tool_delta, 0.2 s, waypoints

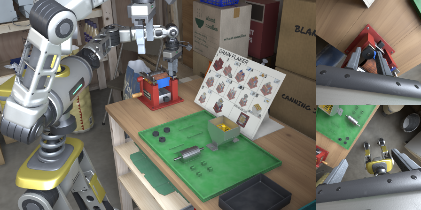R -50 311 968, 0 100 0, -18 0 -98, 110. L 45 655 1556, 0 100 0, -51 0 -86, 37. Base. Camera 817, -2 48 88, 100 5 0

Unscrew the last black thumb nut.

R500500500 L500500500500500561500
